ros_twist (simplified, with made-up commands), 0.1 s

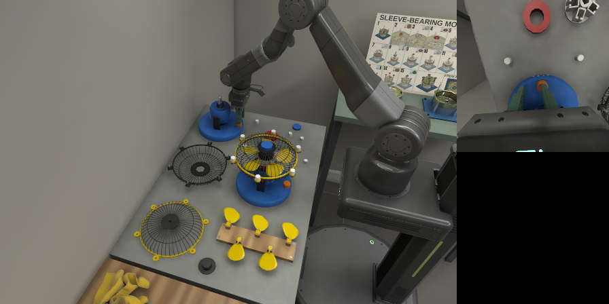R 582 -221 52, 0 1 -100, 0 100 1, 34. Base. Camera 287 779 862, 24 -68 -69, -95 -31 -2

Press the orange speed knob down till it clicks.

twist: {linear: {x: -0.030, y: -0.010, z: 0.154}, angular: {x: 0.00, y: 0.00, z: 0.00}}
gripper: {position: 0.024}
cmd_vel: {linear: {x: 0.000, y: 0.000}, angular: {z: 0.00}}
